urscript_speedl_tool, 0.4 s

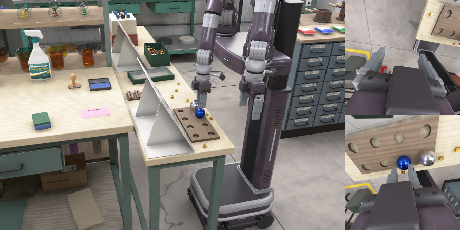R 149 755 1452, 0 100 1, -26 -1 96, 30. L 295 615 1145, 0 100 0, -26 0 96, 94. Base. Camera 841, 1 49 87, 100 -2 0

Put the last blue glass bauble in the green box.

speedl(in_tool([-0.001, 0.013, 0.035, 0.00, 0.00, -0.01]), a=5) # right
rq_move(173) # right
speedl(in_tool([0.000, 0.000, 0.000, 0.00, 0.00, 0.00]), a=5) # left
rq_move(0) # left
set_base([0.000, 0.000, 0.000])
